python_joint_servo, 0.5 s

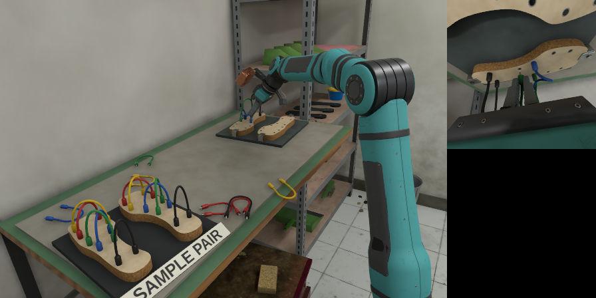R joints 41 14 85 30 58 -57, 752 -469 78, 58 5 -81, -9 100 0, 10. Camera 47 670 490, 56 -73 -39, -81 -58 -6
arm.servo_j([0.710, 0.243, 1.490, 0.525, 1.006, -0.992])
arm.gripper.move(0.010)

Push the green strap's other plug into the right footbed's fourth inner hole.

arm.servo_j([0.709, 0.243, 1.503, 0.526, 0.992, -1.000])
arm.gripper.move(0.000)
